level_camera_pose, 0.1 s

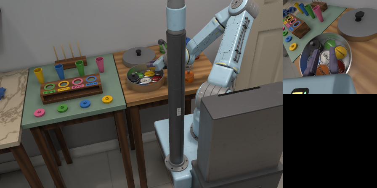R -9 838 1277, -81 40 43, 49 7 87, 28. Base. Camera 1798, -5 63 77, 100 8 0
R498709569419540543549507587028 B500500500

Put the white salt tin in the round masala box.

R502709570428544554562506578028
